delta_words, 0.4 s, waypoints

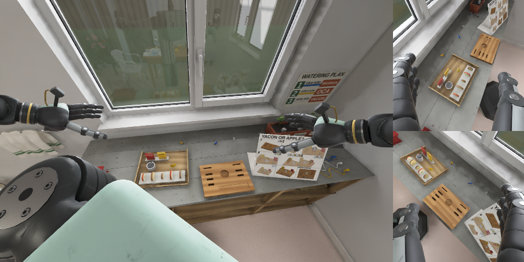R 316 341 313, -51 66 55, 59 -20 78, 126, tips 0 -75 145, 23 74 147, 0 74 147, -23 74 147. L -360 329 360, 67 61 43, 52 4 -85, 126, tips 0 76 145, 23 -74 147, 0 -74 147, -23 -74 147. Base. Head 31 46. Camera 1636, 0 72 69, 100 0 0

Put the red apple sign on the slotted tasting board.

R right 1 tipaway 0 L right 1 tipaway 0 B486552470
